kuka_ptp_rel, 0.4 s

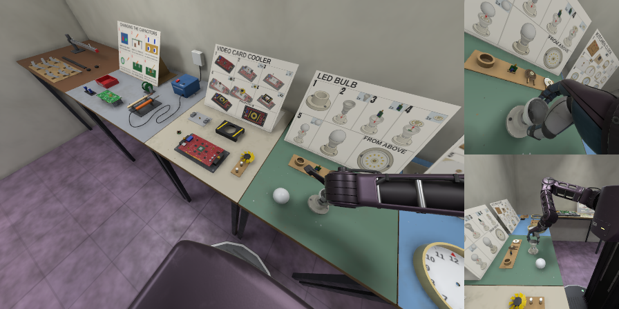R joints 108 29 -132 130 53 -81 140, 433 -119 80, 0 1 -100, 86 -52 -1, 47, tips 11 9 105, 20 69 105, 4 68 105, -9 35 47, -18 35 42. Torso joints 615. Base. Camera 114 35 548, 50 32 -80, 54 -84 0

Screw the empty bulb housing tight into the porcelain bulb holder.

PTP_REL {A1 5.37, A2 -13.59, A3 -6.80, A4 -13.30, A5 29.13, A6 4.64, A7 22.10}
GRIP(32.7)
SET_thumb({thumb_x 0.7, thumb_y -1.2, thumb_z 0.2})
SET_index({index_x -0.5, index_y -1.3, index_z -0.1})
SET_middle({middle_x 0.5, middle_y -1.2, middle_z 0.0})
SET_ring({ring_x 0.2, ring_y 0.8, ring_z -1.0})
SET_torso({t1 1.3})
